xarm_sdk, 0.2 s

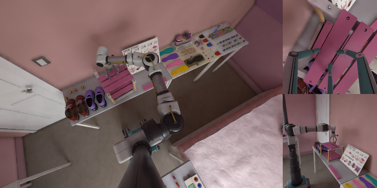R 668 -30 232, 0 -1 -100, -99 -12 0, 60, tips 0 -46 199, 27 17 199, -27 17 198. Base. Camera 34 -30 1171, 32 -16 -93, -44 -90 0
arm.set_servo_cartesian([667.7, -30.5, 231.6, -180.0, -0.7, -83.0])
arm.set_gripper_position(292)
arm.move_thumb(0.0, -45.6, 199.4)
arm.move_index(27.0, 17.1, 198.9)
arm.move_middle(-26.7, 17.3, 198.5)
base.move(0.0, 0.0, 0.0)

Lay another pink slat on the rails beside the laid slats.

arm.set_servo_cartesian([668.5, -30.5, 232.0, -179.9, -0.7, -83.0])
arm.set_gripper_position(321)
arm.move_thumb(0.0, -48.7, 199.3)
arm.move_index(30.7, 18.2, 199.0)
arm.move_middle(-29.8, 18.4, 198.4)
base.move(0.0, -0.1, 0.0)
